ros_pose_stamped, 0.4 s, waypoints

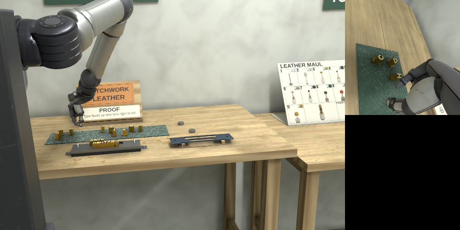R 512 -117 61, -1 0 -100, 76 64 -1, 13, tips 13 19 104, 14 50 105, 5 38 53, -8 36 47. Base. Camera -750 -312 435, 95 -12 -28, -14 -99 -3
pose: {position: {x: 0.5120, y: -0.1171, z: 0.0611}, orientation: {x: -0.422, y: -0.907, z: 0.002, w: 0.004}}
gripper: {position: 0.0127}
thumb: {thumb_x: 0.0126, thumb_y: 0.0190, thumb_z: 0.1043}
index: {index_x: 0.0140, index_y: 0.0503, index_z: 0.1052}
middle: {middle_x: 0.0050, middle_y: 0.0382, middle_z: 0.0528}
ring: {ring_x: -0.0082, ring_y: 0.0357, ring_z: 0.0467}
base: {forward: 0.0000, left: 0.0000, turn_left: 0.000}

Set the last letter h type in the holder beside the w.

pose: {position: {x: 0.5499, y: -0.0918, z: 0.0614}, orientation: {x: -0.702, y: -0.712, z: 0.000, w: -0.001}}
gripper: {position: 0.0131}
thumb: {thumb_x: 0.0123, thumb_y: 0.0187, thumb_z: 0.1043}
index: {index_x: 0.0137, index_y: 0.0509, index_z: 0.1055}
middle: {middle_x: 0.0050, middle_y: 0.0382, middle_z: 0.0527}
ring: {ring_x: -0.0081, ring_y: 0.0357, ring_z: 0.0466}
